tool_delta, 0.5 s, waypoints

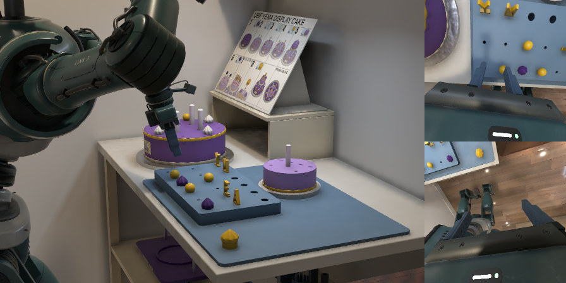R -102 182 1153, 0 100 0, 36 0 -93, 110. L -98 452 1645, 25 97 7, 23 1 -97, 39. Base. Camera 557, 0 26 97, 100 1 0

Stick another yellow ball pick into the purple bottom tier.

R500500500 L486530521499500504500
